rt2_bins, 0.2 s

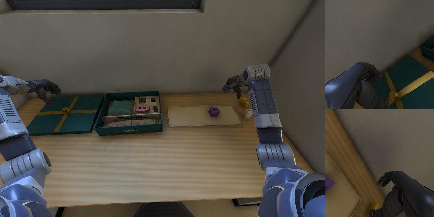R 623 -436 962, 5 -42 -91, 99 13 0, 67, tips 15 6 124, 24 88 126, 7 88 125, -10 40 66, -21 39 60. L 598 518 994, 13 0 -99, -99 1 -13, 50, tips 15 -14 124, 21 -79 125, 4 -79 125, -13 -79 122, -27 -82 109. Base. Camera 113 -4 1415, 67 -4 -74, -5 -100 0

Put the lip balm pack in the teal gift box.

0 131 94 124 128 129 131 76 128 128 128 128 128 128 128 128 128 128 128 128 128 128 128 128 128 128 128 128 128 122 128 128 128 128 128 128 128 128 128 128 128 128 128 128 128 128 128 128
